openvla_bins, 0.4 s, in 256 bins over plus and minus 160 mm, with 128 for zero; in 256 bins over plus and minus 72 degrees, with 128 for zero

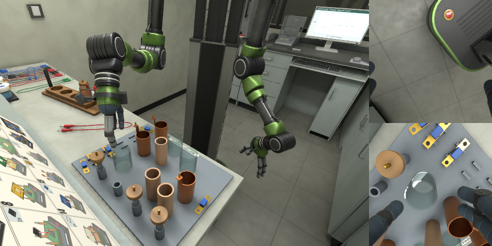R -205 31 559, -6 82 56, -14 -57 81, 65, tips 0 -42 145, 12 40 147, -12 40 146. L 328 195 931, -11 74 67, -41 -64 65, 126, tips 0 75 145, 12 -74 147, -12 -74 147. Base. Camera 1337, 6 -83 -56

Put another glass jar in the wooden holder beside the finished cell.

130 141 132 128 127 128 131 128 128 128 128 128 128 128 128 128 128 128 128 128 128 128 255 128 128 128 128 128 128 128 128 128 128 128 128
